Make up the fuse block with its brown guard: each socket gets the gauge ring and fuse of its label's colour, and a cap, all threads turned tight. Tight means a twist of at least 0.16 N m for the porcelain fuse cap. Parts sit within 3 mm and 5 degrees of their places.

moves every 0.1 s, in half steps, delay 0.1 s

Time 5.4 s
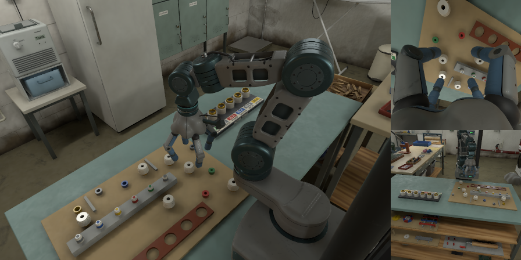C540 R488646395501600500407501464089t500446657i555500657m500555657r445500657e553563372

R439516383499522502500
R448510376499522502500
R458504373499522502500
R463506375497522501500
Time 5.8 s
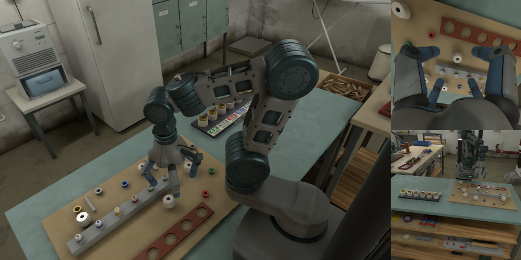C540 R475650372501600501402501480095t500443657i557500657m500557657r443500657e542561368

R464512380497522501500
R469530401497520501500
R479552426497518501500
R489562460497514501500
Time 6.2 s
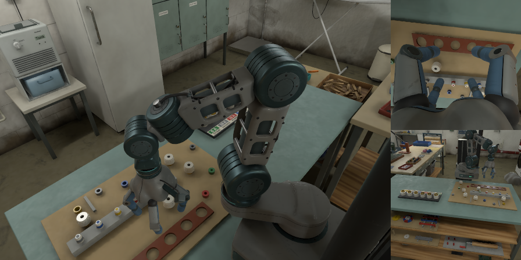C540 R468652350501600501400501494095t500442657i557500657m500557657r443500657e532560360

R495560485497510501500
R499548497499506502500
R500534500
R502518501
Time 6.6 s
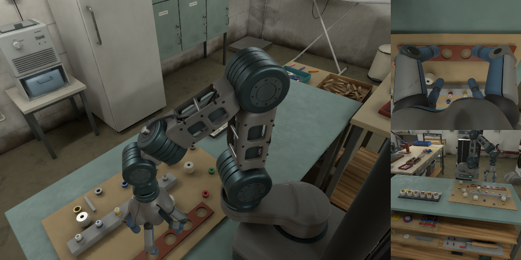C540 R466665343501600500400501504096t500442657i557500657m500557657r443500657e524560356

hold
hold
R500500500
hold
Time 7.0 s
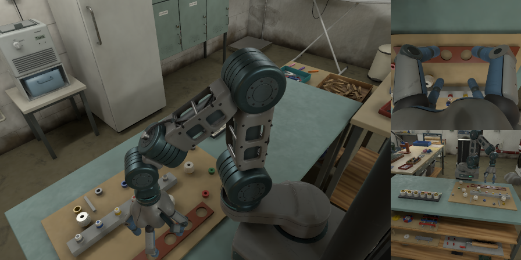C540 R466667343500600500400500504096t500442657i557500657m500557657r443500657e523560355

R500506500
R500526500
R501546498
R499554497
